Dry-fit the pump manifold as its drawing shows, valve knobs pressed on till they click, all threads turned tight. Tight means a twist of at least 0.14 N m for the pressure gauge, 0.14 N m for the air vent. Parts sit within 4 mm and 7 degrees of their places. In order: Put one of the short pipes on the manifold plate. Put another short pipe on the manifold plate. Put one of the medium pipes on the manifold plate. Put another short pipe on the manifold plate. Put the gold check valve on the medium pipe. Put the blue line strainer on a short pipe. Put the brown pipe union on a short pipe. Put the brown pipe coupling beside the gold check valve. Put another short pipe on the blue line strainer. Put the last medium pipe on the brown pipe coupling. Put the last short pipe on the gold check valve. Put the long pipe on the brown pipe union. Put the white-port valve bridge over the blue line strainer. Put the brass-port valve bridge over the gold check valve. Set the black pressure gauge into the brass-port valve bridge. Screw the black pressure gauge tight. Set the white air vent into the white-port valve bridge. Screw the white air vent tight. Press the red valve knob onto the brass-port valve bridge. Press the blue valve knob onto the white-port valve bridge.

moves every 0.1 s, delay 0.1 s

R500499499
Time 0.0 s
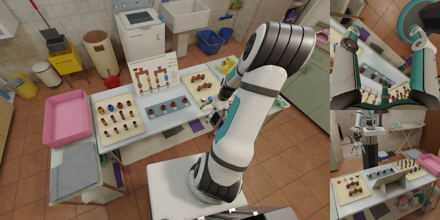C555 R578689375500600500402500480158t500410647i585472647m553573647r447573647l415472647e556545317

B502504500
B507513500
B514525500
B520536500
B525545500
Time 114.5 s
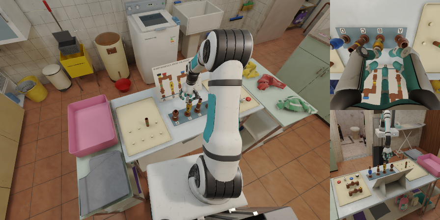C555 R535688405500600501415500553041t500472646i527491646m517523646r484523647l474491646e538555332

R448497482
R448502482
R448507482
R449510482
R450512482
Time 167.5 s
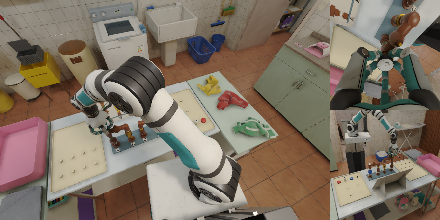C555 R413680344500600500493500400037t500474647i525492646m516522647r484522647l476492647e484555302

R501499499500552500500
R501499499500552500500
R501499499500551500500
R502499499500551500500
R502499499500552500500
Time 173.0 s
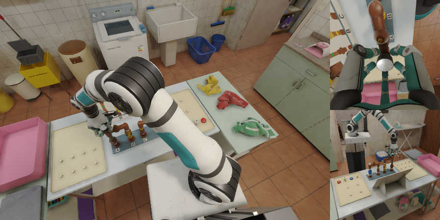C555 R413680344501600500450500414051t500467647i532490646m520527647r480527647l468490646e484556303

R502499499500448501500
R502499499501448500500
R501499499501448500500
R501499499500448500500
R501499499500449500500
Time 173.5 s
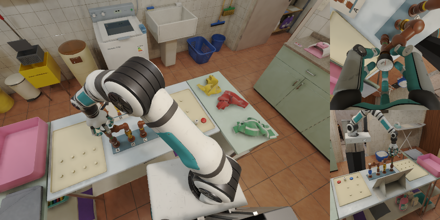C555 R413680344500600500544500410051t500467647i532490646m520527647r480527647l468490646e484556303

R502499499500462500500
R502498499500482500500
hold
hold
Rt500501500
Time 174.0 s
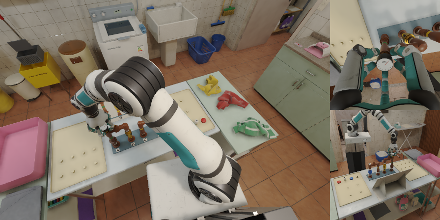C555 R414680344500600500572500431051t500467647i532490646m520527647r480527647l468490646e484556303

Rt500504500i497501500m498497500r502497500l503501500
R501499499500501500500t500506500i496502500m497496500r503496500l504501500
Rt500506500i496502500r503496500
R501499499500502500500t500506500i495502500m497496500r503496500l504501500
R501499499500504500500t500506500i495501500m497496500r503496500l504501500
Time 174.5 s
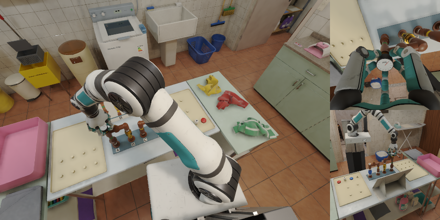C555 R413680344500600500571500430041t500473647i528491647m517523647r483524647l472491646e484556303

R502499499500510500500t500500499i495501500m499498500r500499500
R502499499500526500500i495501500m500500499l499500500
R501500499500543501500t500506498i496501499m496496498r503495498l504501499
R501500499500550501500t500510497i493503496m493492496r507490495l509503496
R502499499500551500500t500513495i488505493m490488493r510486492l515504493
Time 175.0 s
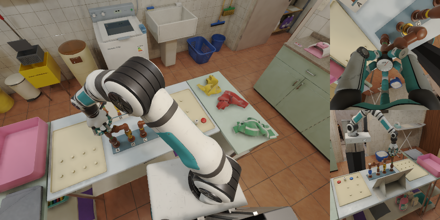C555 R413680344500600500522500402037t500475647i523492647m516521647r484523647l473492647e484556303

R501499499500552500500
R501499499500552500500r509486493
R501499499500552500500l514503494
R502498499500552500500
R501498499500552500500
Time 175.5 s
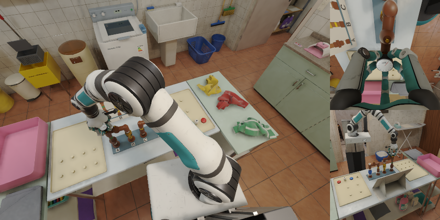C555 R413680344500600500439500421036t500476647i523492646m516521646r484523647l474492646e484556303

R501499500500552500500
R501499499500552500500
R502498499500551500500
R502498499500551501500
R501499500500552501500
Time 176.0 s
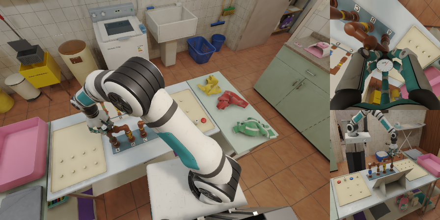C555 R414680344500600500401500516036t500476647i523492646m516521646r484523647l474492646e484556302

R501499499500552500500i489505494m490490494l515502493
R501499499500552500500
R501498499500552501500
R502498499500552501500
R502499499500552500500
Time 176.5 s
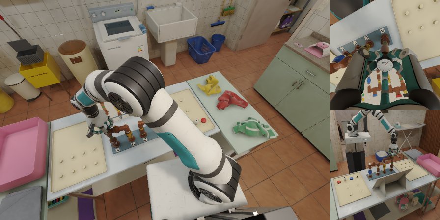C555 R413680344500600501458500591036t500476647i523493646m515521646r484522647l474492646e484556302

R502499499500552500500
R501499499500551501500
R501498499500551501500
R502498499500552500500
R501499499500552500500
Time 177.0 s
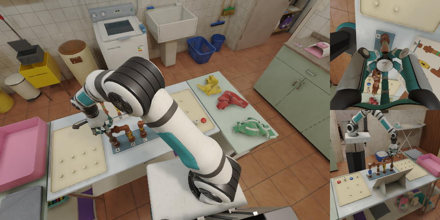C555 R414680344500600500551499586036t500476647i523493646m515521646r484522647l474492646e484556302

R501499499500552501500
R501498499500552501500
R502498500500552500500
R502499499500552500500
R501499499500551500500
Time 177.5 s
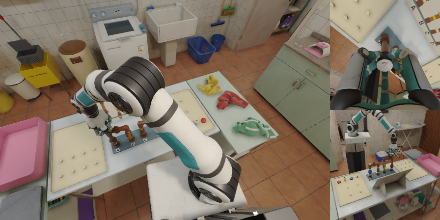C555 R413680344500600500599500516036t500476647i523493646m515521646r484522647l474492646e484556303

R501498499500538500500
R501498499500518500500
hold
hold
Rt500507497i492503496m493493496r507490495l510502496
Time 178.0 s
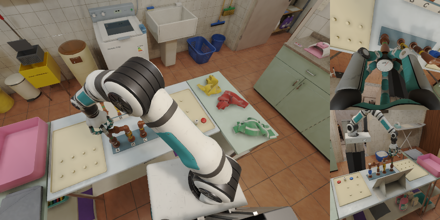C555 R413680344500600500596500471036t500476647i523493646m515521646r484522647l474492646e484556303

R502498499500499500500t500502499i498501499m498498499r502497499l503501499
R502498499500496500500t500499500i501500500m501500500r500501500l499500500
R501499499500491500500
R501499499500475500500t500499500i501500500m500501500r500500499
R501499499500458500500m500501500r500500499l500499500
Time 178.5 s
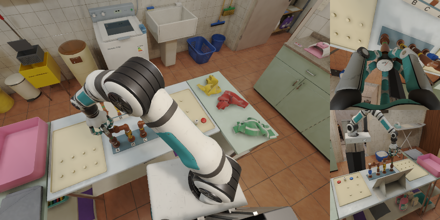C555 R413680344501600500600499490040t500474647i525492646m517523647r483524647l472492646e484556303

R502498499500450501500t500497500i503499500m502503500r498503500l497499500
R502499499500448501500t500493500i506498500m503504500r497505500l494498500
R502499500500448500500i506497500r497504500
R501499499500448499500i504498500r499501500l497499500
R501499499500448500500t500499500l500499500
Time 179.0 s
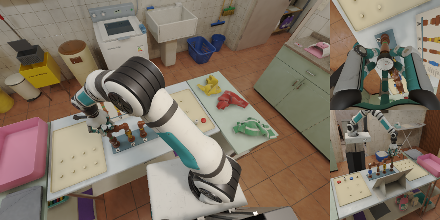C555 R413680344500600500565500576051t500466647i531490646m519527647r480528647l467490646e484556303

R501499499500448500500r501499500l502500500
R502499500500448500500
R501499499500448500500
R501499499500448500500
R501498499500448500500
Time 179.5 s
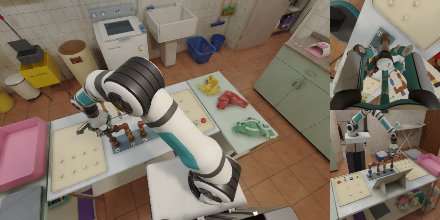C555 R413680344500600500483500598051t500466647i531490646m519527647r480527647l469490646e484556303

R502498499500448500500
R502499499500448500500
R501499499500448500500
R501499499500448500500
R501499499500448500500
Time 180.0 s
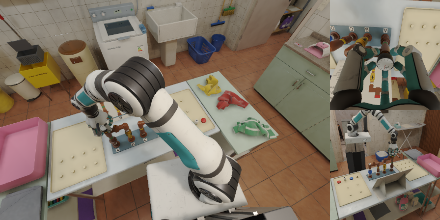C555 R413680344500600500408500540051t500466647i531490646m519527647r480527647l469490646e484556303

R502499499500449500500
R502499499500449500500
R501499499500448500500
R501499499500448500500
R501498499501448500500
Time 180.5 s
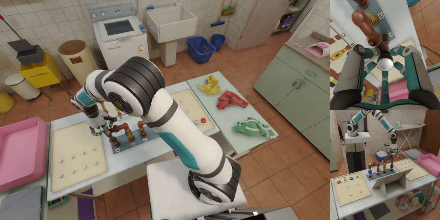C555 R413680344500600500421500439051t500466647i531490646m519527647r480527647l469490646e484556303

R502498499501448500500
R502499499500448500500
R502499499500448500500
R501499500500448500500
R501499499500448500500
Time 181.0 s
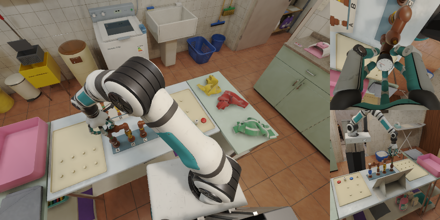C555 R414680344500600500497500400051t500466647i531490646m519527647r480527647l469490646e484556303

R501499499500448500500
R501498499500448500500
R501498499500462500500
R502499499500483500500
hold
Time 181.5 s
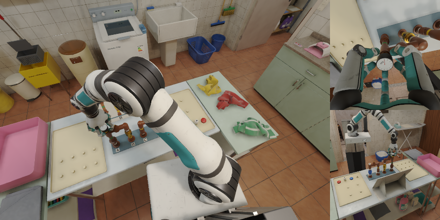C555 R413680344500600500572500431051t500466647i531490646m519527647r480527647l469490646e484556303

hold
Rt500502499m500499499r500499499
Rt500505499i497501500m498496499r503496499l503501500
Rt500506500i496501500m497496500r503496500l504502500
R501499499500501500500i496501500l504502500
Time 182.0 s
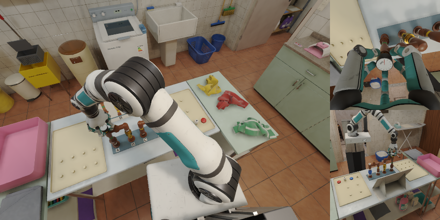C555 R414680344500600500572500431046t500470646i530490646m518525646r482525646l470490646e484556303

R501499499500502500500t500505500i496501500m497497500r502497500l504502500
R501499499500504501500t500505500i496502500m497496500r503496500l505501500
R501499499500509501500t500501500i496502500m497496500r503496500l501500500
R502499499500525500500t500502500i499500500m499499500r500499500l501500500
R502499499500541500500t500505497i495502497m497496497r503495497l506501497
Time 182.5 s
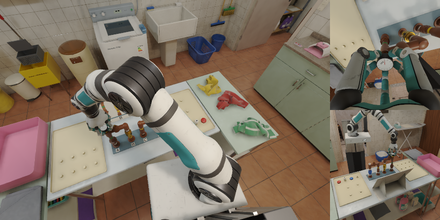C555 R413680344500600500563500422038t500473648i526491647m516522647r484522647l473492647e484556303

R501499500500548500500t500509496i491503496m494492495r506492495l511503495
R501499500500549500500t500510496i490504496m493491495r507490495l512503495
R501499499500549500500t500509496
R502498499500549500500m493491495r506490495
R502498499500549500500i491503496
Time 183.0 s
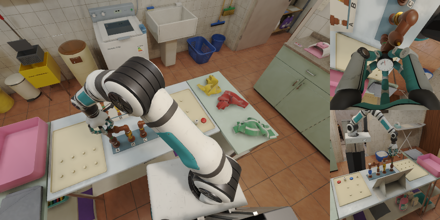C555 R413680344500600500479500402036t500475647i525492646m516522646r485522647l475492646e484556303

R501499499500549500500
R501499499500549500500
R501498499500549500500
R501498499500549500500
R502499499500548500500
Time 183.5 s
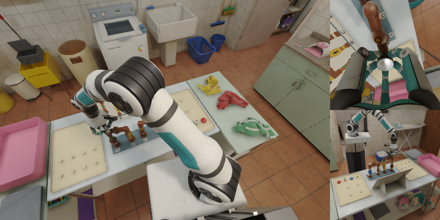C555 R413680344500600500409500458036t500475647i525491646m516521647r485522646l475493646e484556303

R502499499500542500500i490505495m492492495r504489495l510502496
R502499499500535500500
R501499498500527500500i490507495m489493495r501488496l509500497
R501499498499520500500
R501499499499513500500i492510495m488494495r499486496l510497497
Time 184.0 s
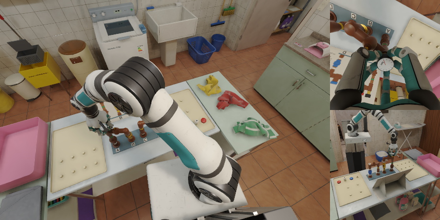C555 R413680344500600501402500522036t500474647i524489647m518520646r489524646l475495646e484556302

R502499499500508500500
R502500499i493507496m490496496r497486496l512496496
R502500499500502500500
Rm490497496l513495495
hold
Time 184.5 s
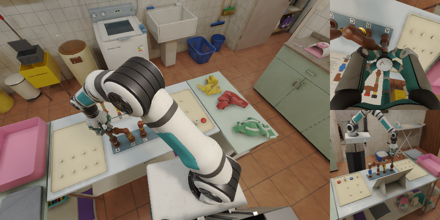C555 R413680344500600501405500531036t500474647i524493646m516519646r488524646l473494647e484556302

hold
R502500499499480500500
R502500499499461500500
R502500499500464500500i494502497m493496497r500486495l514499495
R501499499500477500500i495499498m496495497r503487495l514502495
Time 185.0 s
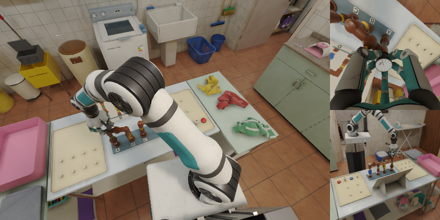C555 R414680344500600500400500495036t500474647i523496645m511522645r483522646l473489647e484556303

R501498499500489500500i495497498m498494497r505489495l513505494
R501498500500496501500t500507497i498495500m502496499r505493497l509506496
Ri498494500l509506496
Ri497495500l510506496
Rt500508497i496497499l510506496
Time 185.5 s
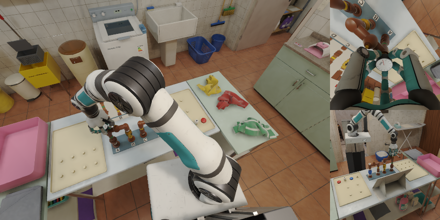C555 R413680344500600500402500480037t500473647i524493646m513521646r484522646l473490647e484556303

hold
hold
Rt500506498i497499499m499497499r501493498l507504497
R501497499t500502500i499500500m500499500r500498500l502501500
Rt500499500i501500500m500501500r499500500l499500500
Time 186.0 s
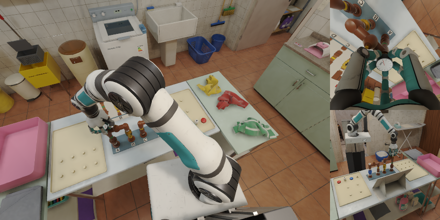C555 R413680344500600500402500480038t500473647i524492646m514522646r484523647l473490647e484556302

R501497499r499500500
R502497499t500499499m501501499r499500499l499500499
R502495499i501499500m501501500r499501500
R502486499t500497500i503499500m502503500r498503500l497499500
R505477500t500495500i505498500m504504501r497504500l496499500
